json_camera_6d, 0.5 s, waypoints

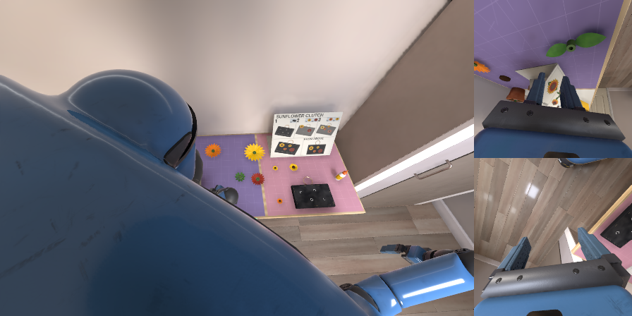R 618 392 603, 0 50 87, -71 -61 35, 94. L -149 204 869, -53 17 83, -44 78 -45, 32. Base. Head 45 60. Camera 954, 0 -50 -87
{"right": {"position": [0.618, 0.392, 0.603], "rotation": [-0.708, 0.611, -0.354, -0.706, -0.613, 0.355], "gripper": 0.094}, "left": {"position": [-0.149, 0.204, 0.869], "rotation": [0.723, 0.602, 0.339, -0.440, 0.779, -0.446], "gripper": 0.032}, "base": [0.000, 0.000, 0.000], "head": [0.787, 1.046]}

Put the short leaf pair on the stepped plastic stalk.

{"right": {"position": [0.618, 0.392, 0.603], "rotation": [-0.708, 0.611, -0.354, -0.706, -0.613, 0.355], "gripper": 0.094}, "left": {"position": [-0.151, 0.248, 0.883], "rotation": [0.771, 0.590, 0.239, -0.454, 0.773, -0.444], "gripper": 0.032}, "base": [0.000, 0.000, 0.000], "head": [0.786, 1.046]}
